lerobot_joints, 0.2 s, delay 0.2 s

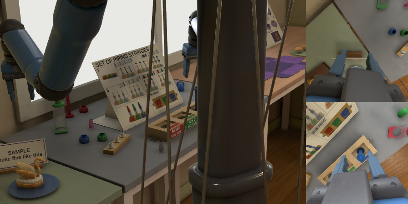R joints 21 40 63 3 -89 -12, 672 -431 1043, 24 -3 -97, -15 -99 -1, 52. L joints 5 35 78 5 -105 -26, 658 245 1078, 16 -7 -98, -39 -92 0, 52. Torso joints 817. Base. Camera -852 582 1554, 83 -45 -33, -49 -87 -3
{"right_j1.pos": 21.2, "right_j2.pos": 39.5, "right_j3.pos": 63.3, "right_j4.pos": 3.5, "right_j5.pos": -89.1, "right_j6.pos": -12.1, "right_grip.pos": 56, "left_j1.pos": 4.8, "left_j2.pos": 35.2, "left_j3.pos": 78.3, "left_j4.pos": 4.8, "left_j5.pos": -104.6, "left_j6.pos": -26.0, "left_grip.pos": 55, "t1.pos": 816.8, "forward.pos": 0.0, "left.pos": 0.0, "turn_left.pos": 0.0}

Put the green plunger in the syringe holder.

{"right_j1.pos": 21.0, "right_j2.pos": 40.2, "right_j3.pos": 63.2, "right_j4.pos": 3.6, "right_j5.pos": -89.4, "right_j6.pos": -12.0, "right_grip.pos": 56, "left_j1.pos": 4.8, "left_j2.pos": 35.1, "left_j3.pos": 78.4, "left_j4.pos": 4.9, "left_j5.pos": -104.7, "left_j6.pos": -26.0, "left_grip.pos": 56, "t1.pos": 816.9, "forward.pos": 0.0, "left.pos": 0.0, "turn_left.pos": 0.0}
